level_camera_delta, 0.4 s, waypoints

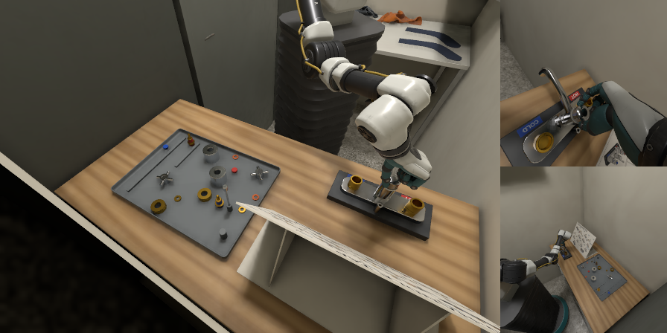R 341 475 344, 1 100 0, 99 -1 -10, 12, tips 4 28 124, 25 65 125, 6 45 69, -10 42 62, -22 41 56. Base. Camera 589, -3 76 65, 100 4 0

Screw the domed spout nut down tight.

R500500500500500500489t516512496i491490497m500500499r500500500l501500499 B500500500
